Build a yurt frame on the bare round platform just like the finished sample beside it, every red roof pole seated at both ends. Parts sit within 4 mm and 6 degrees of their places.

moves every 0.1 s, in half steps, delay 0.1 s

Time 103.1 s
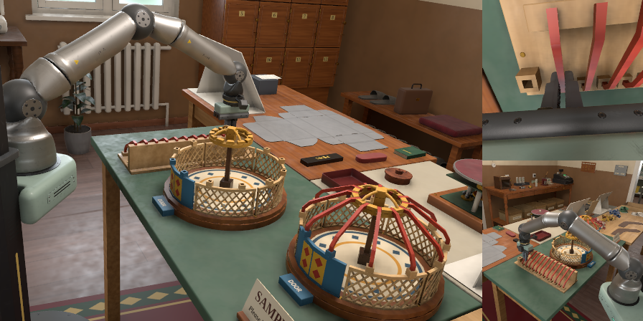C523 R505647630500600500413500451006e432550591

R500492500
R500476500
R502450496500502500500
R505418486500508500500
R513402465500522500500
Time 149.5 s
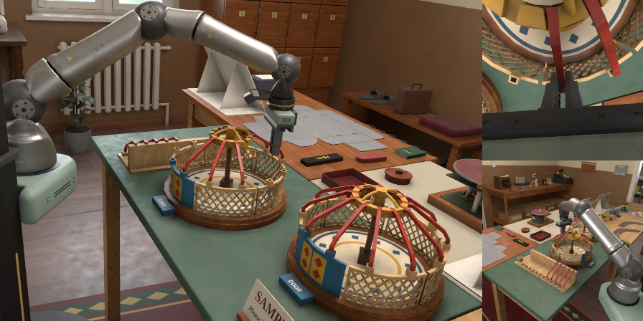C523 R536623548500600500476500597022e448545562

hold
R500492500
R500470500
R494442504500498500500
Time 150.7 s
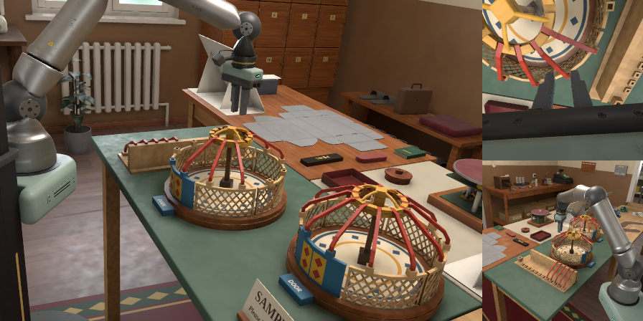C523 R506602569501600500423500564022e421521564

R401546567500430502500
R403550565500430500500
R405554566500430500500
R407556566500432502500
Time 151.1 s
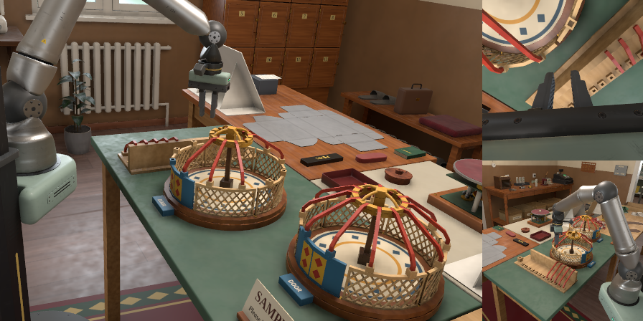C523 R484613583501600500401501514022e407513562

R407558564500432502500
R409562562500436500500
R414570560500446500500
R428580549500460500500
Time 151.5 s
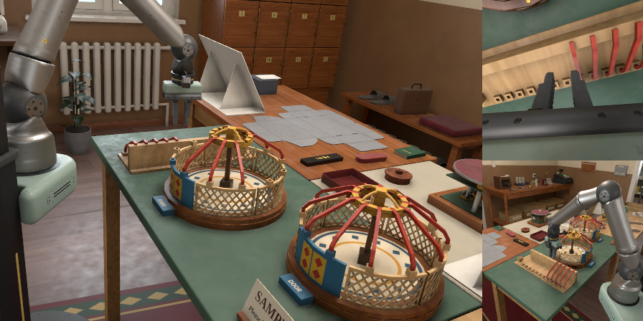C523 R464627598500600500407500464022e401512563

R458588527500480500500e524524536
R483582511
R498558502
R500532500
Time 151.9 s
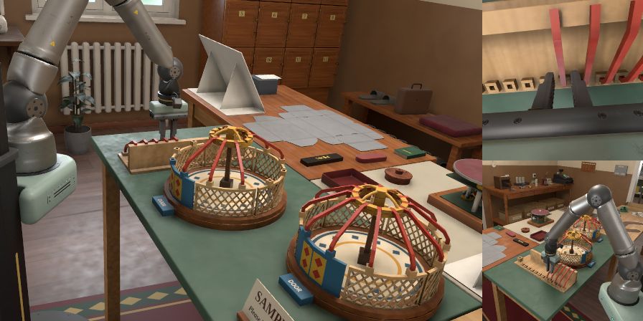C523 R456646603500600500412500452022e406518573

R500514500
hold
R500498500500498500500
hold
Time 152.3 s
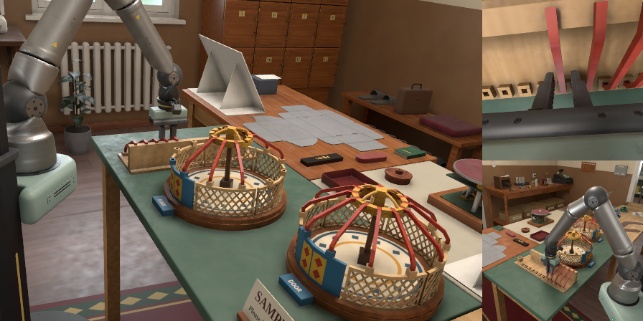C523 R456648603500600500412500452022e407518574

hold
R500500500500500500478
hold
hold
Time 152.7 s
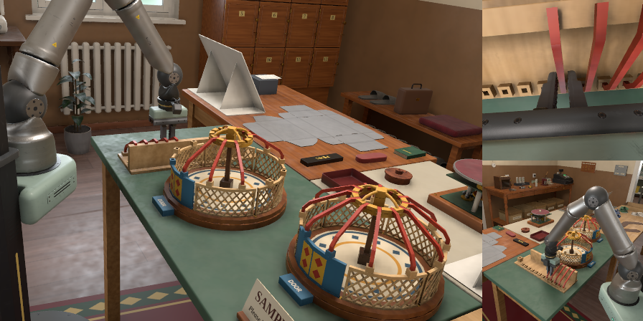C523 R456647603500600500413500451006e407518573

hold
R500494500
R500478500
R502458496
R509432487500498500500
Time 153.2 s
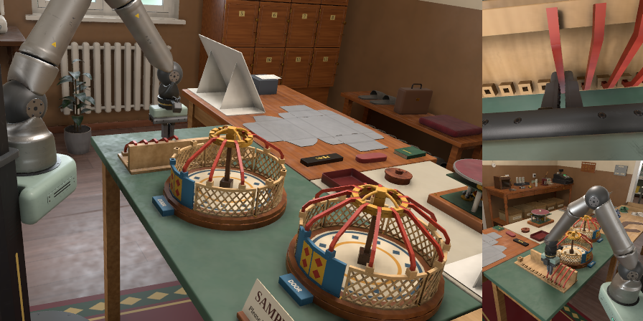C523 R456644603500600500413500451006e405516571

R522416469500494500500
R540418445500488502500
R554428422500484502500
R560438412500482500500
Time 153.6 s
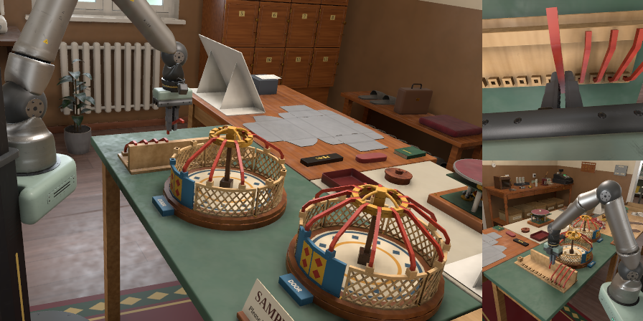C523 R462627594500600500416500445006e401510558

R563444408500482500500
R567450408498482500500
R564462412498484500500
R556488420500488500500
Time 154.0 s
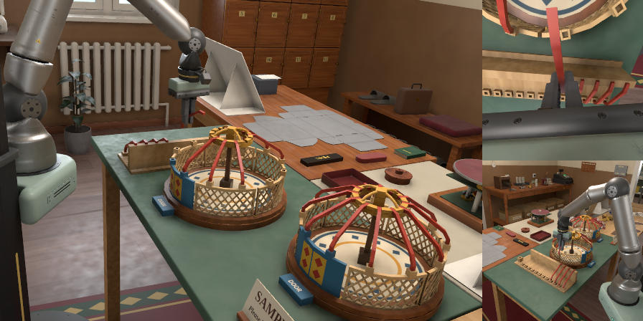C523 R477614573500600500425500434006e403509551

R542514441500492500500
R520526471
R504526494
R500514500
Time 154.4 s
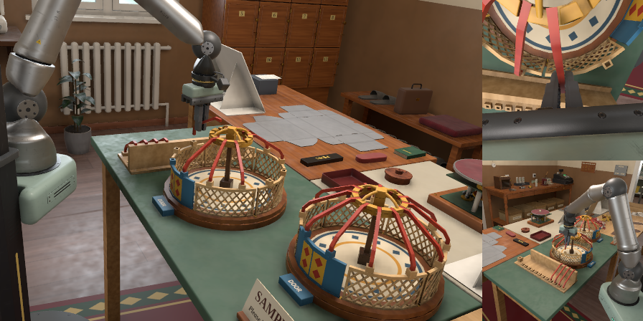C523 R484617563499600500428500431006e408510551

hold
hold
hold
R500504500
R500508500
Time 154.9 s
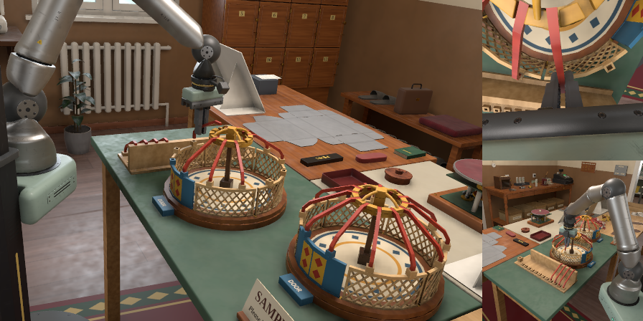C523 R484618563500600500428500431006e409511551

R500510500
R500510500
R500510500
R500512500
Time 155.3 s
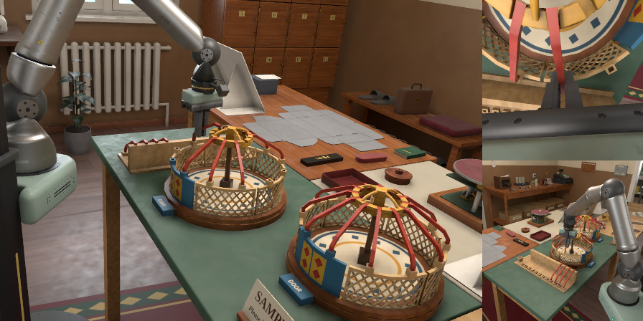C523 R484621563500600500428500431006e410511552

R498512500
R500510500
R500506500
hold
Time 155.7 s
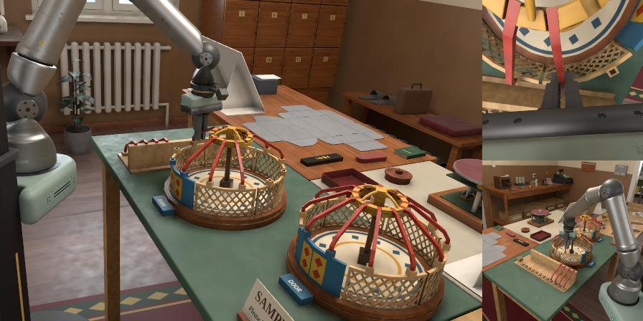C523 R484623563500600500428500431006e411512552

hold
R500500500498498500516
hold
R500500500500500500500
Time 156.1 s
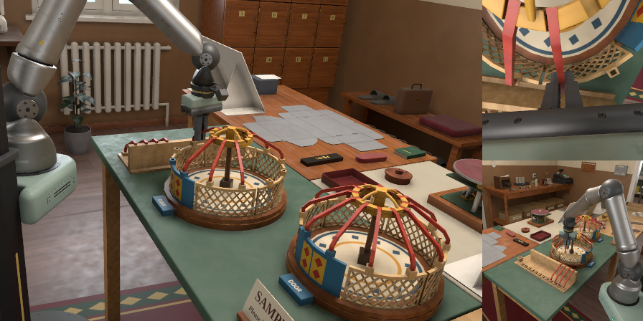C523 R484623563500600500428500430011e411512552

hold
R500492500
R500468500
R491450509500502500500
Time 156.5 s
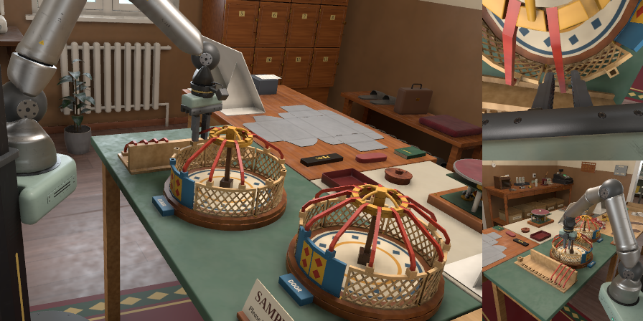C523 R484621563500600500428500430022e409511552

R468450534500506500500
R444470558500510500500
R426508577500514500500
R420540585500518500500
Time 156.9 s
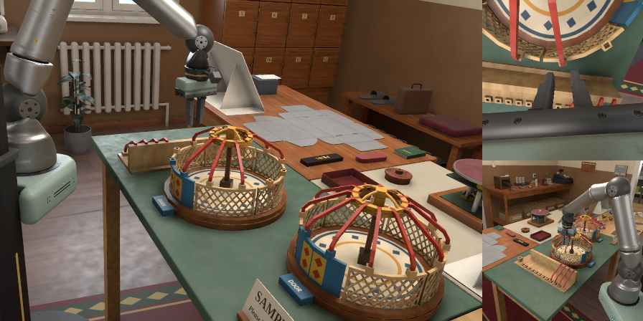C523 R475613572500600500424500435022e400507550

R416556588500520500500
R418562584500518500500
R422570581502518500500
R435578568502516500500
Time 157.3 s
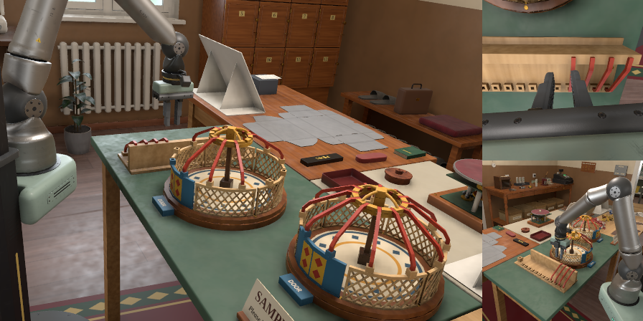C523 R457626591500600500416500446022e397509558

R461588539
R483586517500504502500
R496562506
R500534500e523512514
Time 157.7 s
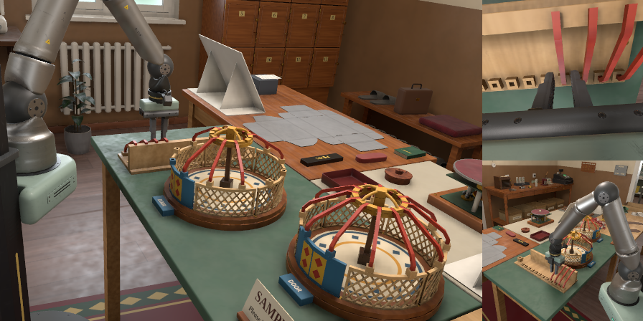C523 R449645599500600499412499452022e402515570

R500514498
hold
hold
hold
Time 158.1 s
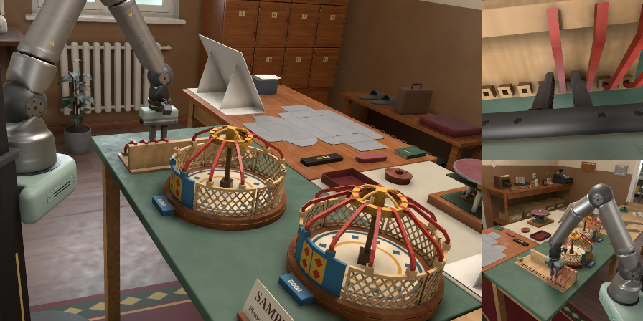C523 R449647599500600500412500452022e404516570

R500500500500500500478
hold
hold
hold
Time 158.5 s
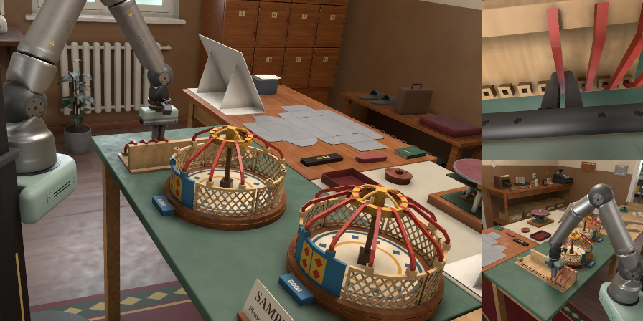C523 R449647599500600500412500452006e404516570

R500494500
R500476500
R506452494500494500500
R519424481500482500500
R537408464500464500500
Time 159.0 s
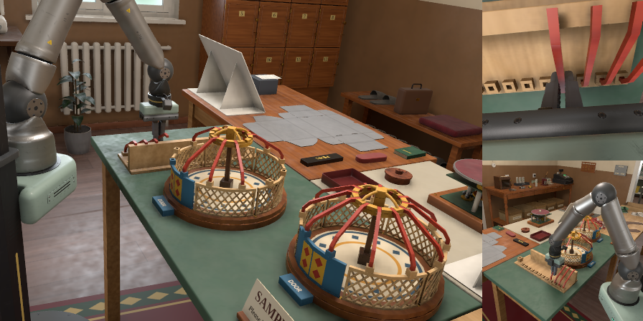C523 R450640598500600500414500448006e400511564

R552408444500436500500
R565414430500412500500
R574420423500400500500
R578426421498394500500
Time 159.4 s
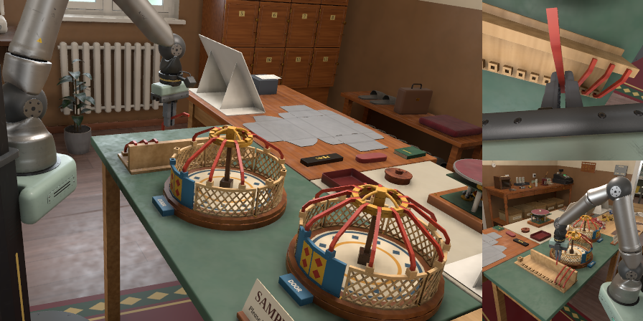C523 R462619585500600501454501411006e398507549

R578430421498394500500
R578432419500394500500
R580432417500392500500
R580432419498392498500
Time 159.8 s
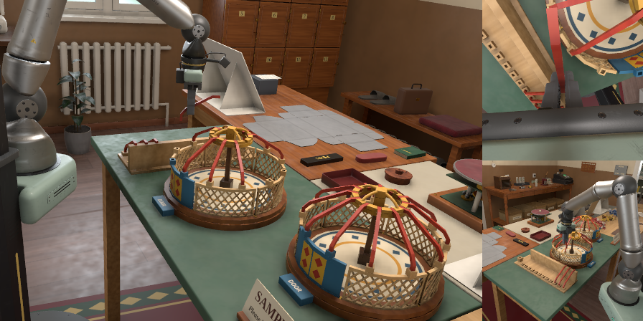C523 R480603567500600501533501406006e402507543

R580436417498394498500
R582446414500394500500
R589464410500392500500
R591488408498392498500
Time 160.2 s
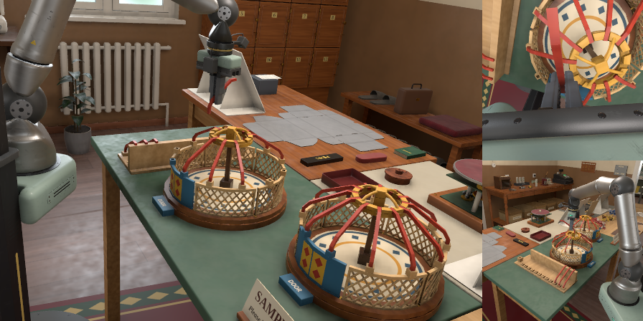C523 R498590548500600501591501460006e413510539

R589520410500394498500
R584548414500396500500
R578570419500400498500
R567584431500416498500
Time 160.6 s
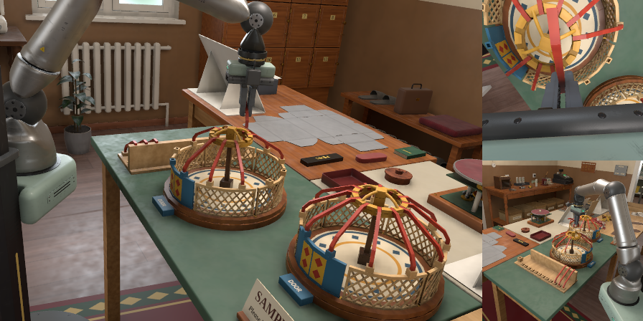C523 R517596528499600500592501538006e432520532

R552594448500444498500
R534590468500470498500
R515566487500486498500
R502538498
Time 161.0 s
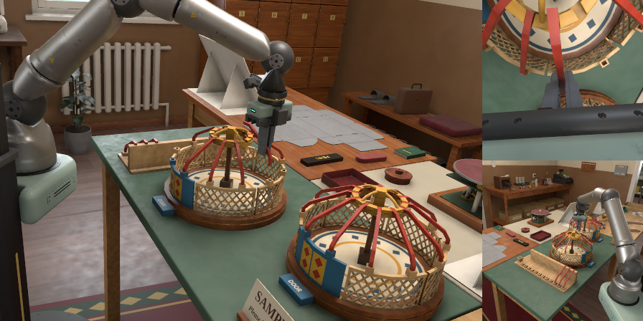C523 R527613518499600500573500568006e441528527

R498516502
R500506502
hold
hold
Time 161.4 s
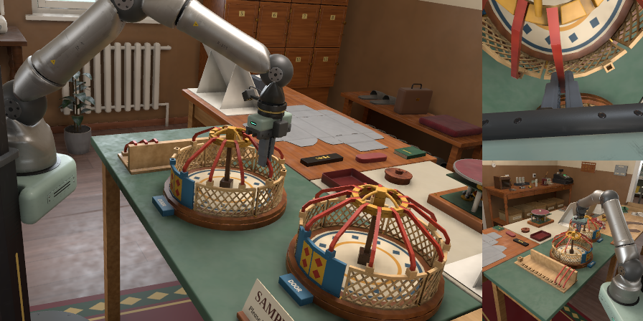C523 R527618518500600500572500570006e443529527

hold
R500504500
R500510500
R500512500
R500510500
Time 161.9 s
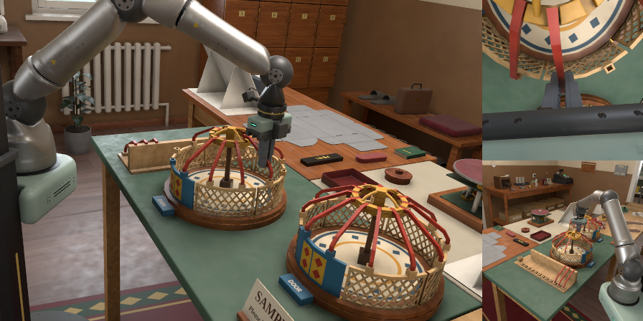C523 R527620518500600500572500570006e443530527

R500510500
R500510500
R500510500
R500508500
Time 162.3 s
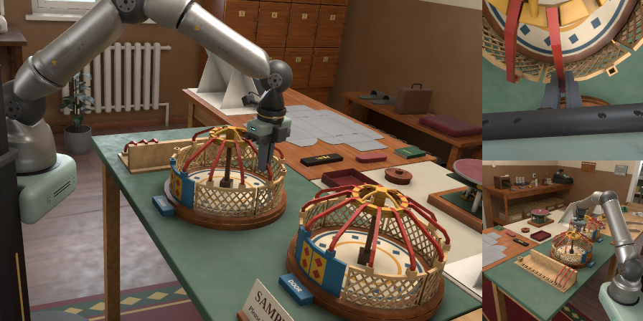C523 R527622518500600500572500570006e444531527

hold
hold
R500502500500500500516
hold
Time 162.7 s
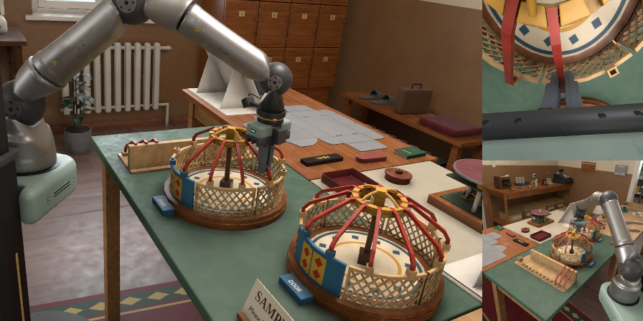C523 R527623518500600500572500570008e444531527

hold
hold
R500498500
R500480500
R498458502
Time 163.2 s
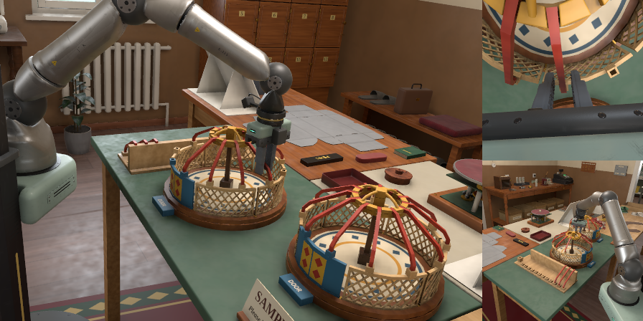C523 R527622518500600500572500570022e444531527

R494426506498506500500
R485400515500516500500
R459406537500542500500
R434428557500570500500
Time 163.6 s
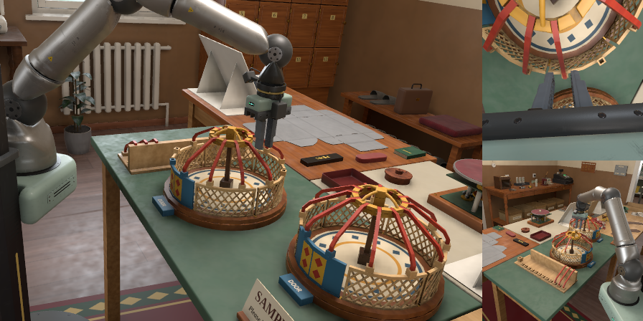C523 R523603522500600500582500557022e435523530

R418454576500588500500
R412474580500598502500
R410490582500602502500
R410500582500604500500
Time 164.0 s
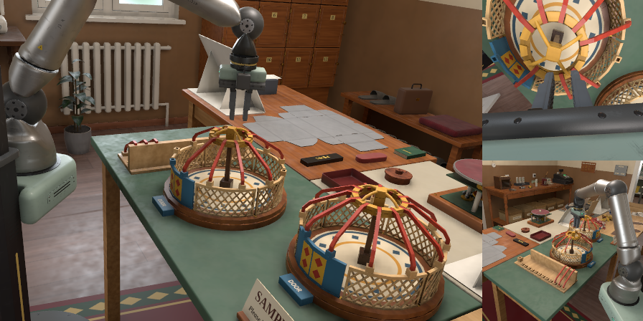C523 R506596537500600500600500498022e421514537

R410510580500604500500
R410520580502602502500
R412532580502602502500
R416540576500604502500
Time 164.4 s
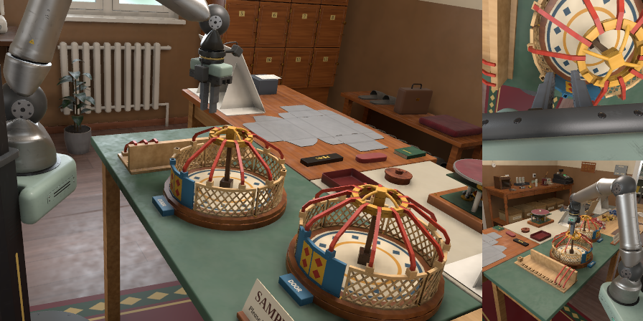C523 R484600557501600500561500421022e402506542

R419548574500604502500
R419554572502604500500
R421558573502604500500
R423558573500604500500
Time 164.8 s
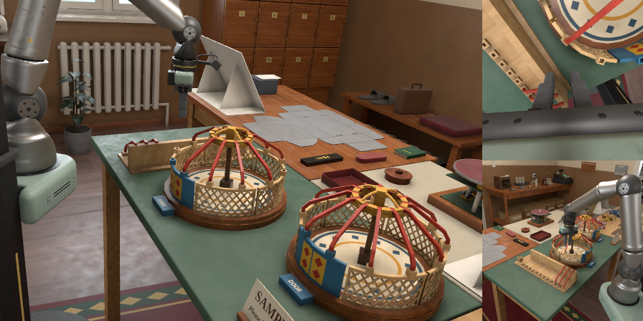C523 R468610571501600500496500400022e396505543

R423560571500602500500
R421562569502600500500
R425570567502586500500e505510536
R431580563502566500500
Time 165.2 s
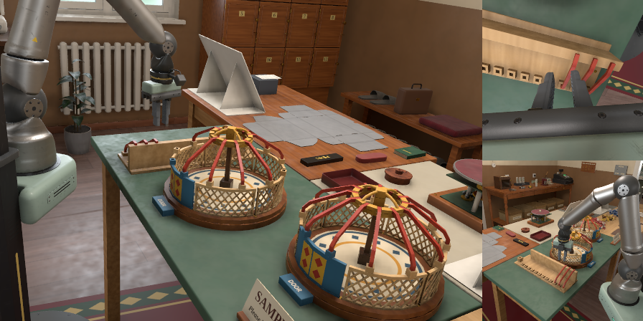C523 R449627589500600499423500436022e394506551

R453586543502540500500
R476588522500516500500
R494570506
R500546500502500500500
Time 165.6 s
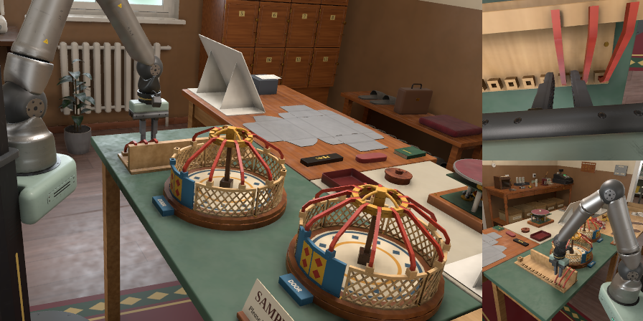C523 R442643595500600499413500451022e398510562

R500522500
hold
hold
hold
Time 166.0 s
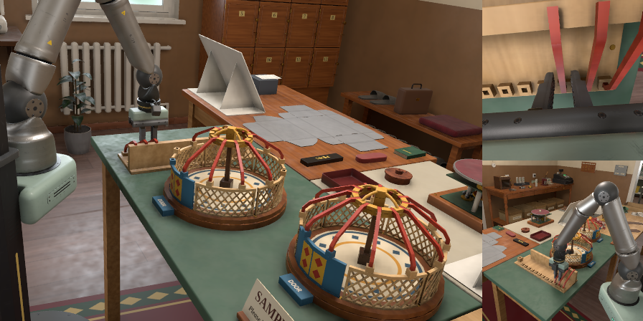C523 R442647595500600500413500451022e402513566

R500500498500500500478
hold
hold
hold
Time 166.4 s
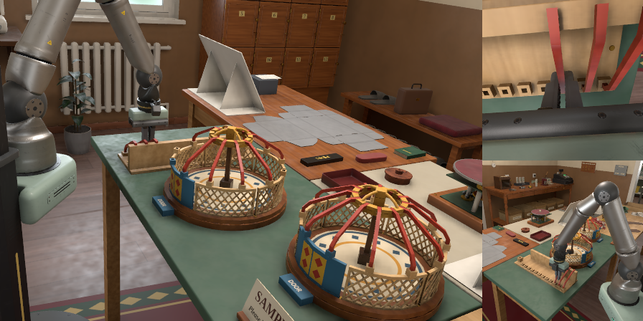C523 R442647595500600500413500451006e402513566

R500498500
R500484500
R500466500
R504434494500490500500
R513404485500478502500
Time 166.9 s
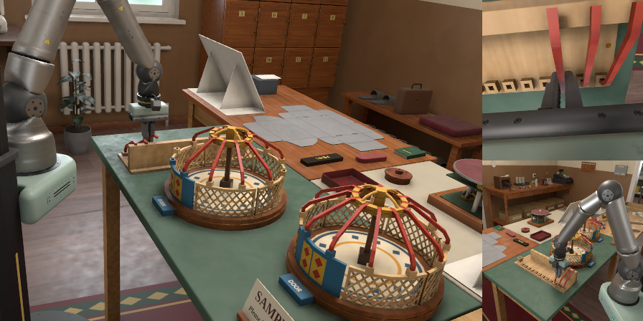C523 R442639595500600500414501448006e398509560

R533406454500466500500
R558428420498456500500
R573442401498452502500
R575448397500452500500
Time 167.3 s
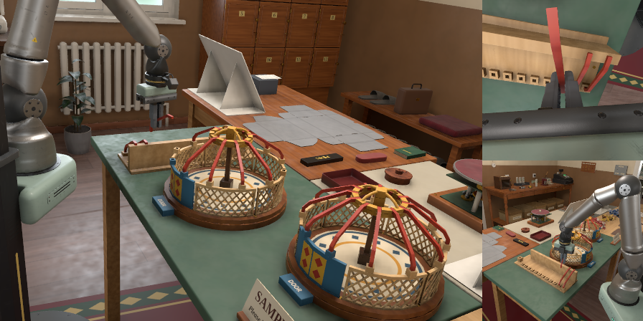C523 R454622579500600500435500424006e393505545

R576454395500450500500
R576458395498450500500
R573478403498458500500
R564502412498470498500
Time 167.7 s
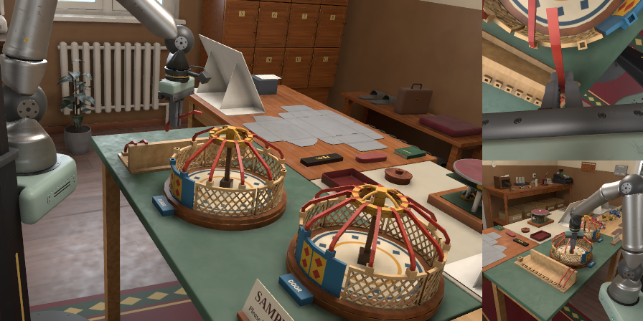C523 R468613559500600501462500407006e394504541

R542522443498482498500
R516532479
R500524500
R500510502500500500500
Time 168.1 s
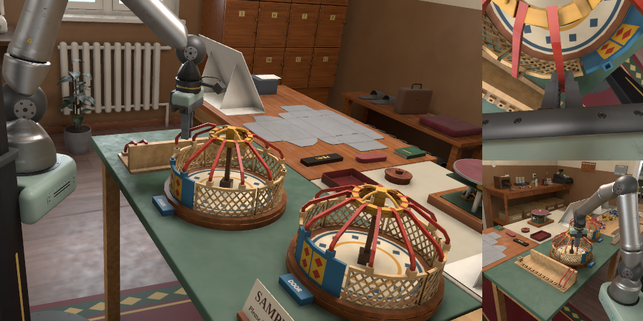C523 R475618549500600500473500404006e402506542

hold
hold
R500498500498500494500
R502498500495500488500
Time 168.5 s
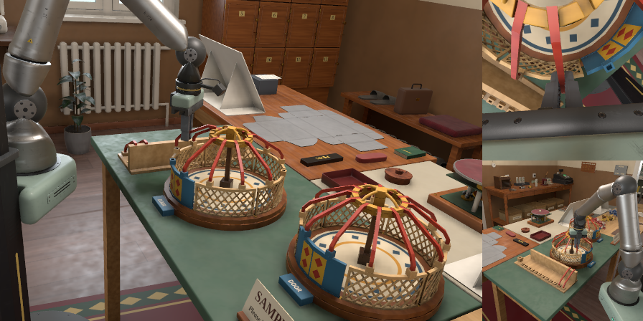C523 R476618549502600499473500404006e402506542

R502498500
hold
hold
hold
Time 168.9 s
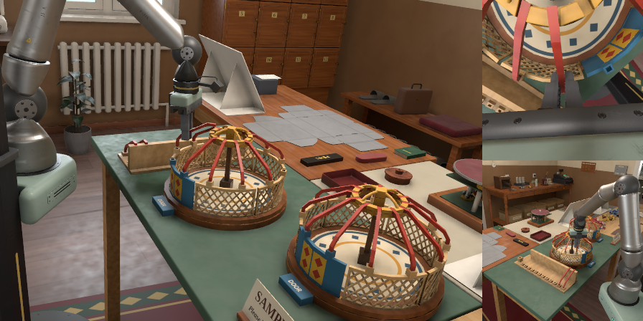C523 R476618549506600498473499404006e400506542

hold
R500504500
R500510500
R500512500
R500510500
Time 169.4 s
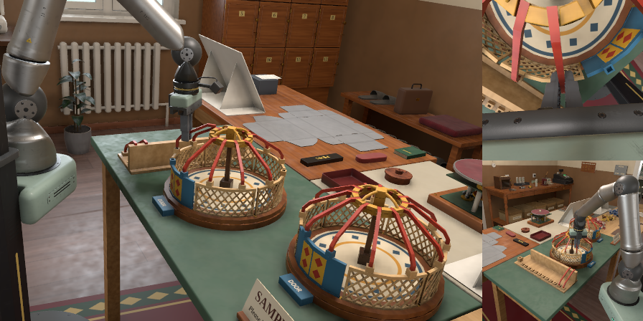C523 R476620549505600498473499404006e401506542

R500510500
R500512500
R500510500
R500508500
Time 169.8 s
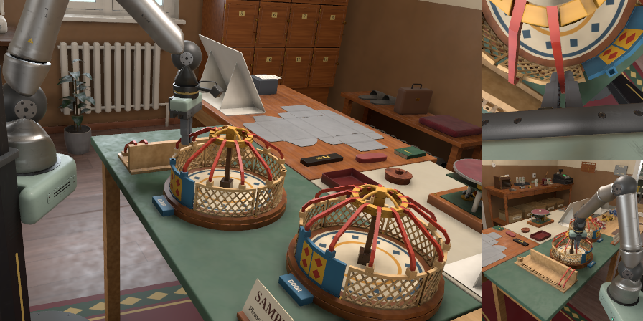C523 R476622549505600498473499404006e403507543

R500506500
hold
hold
R500500500
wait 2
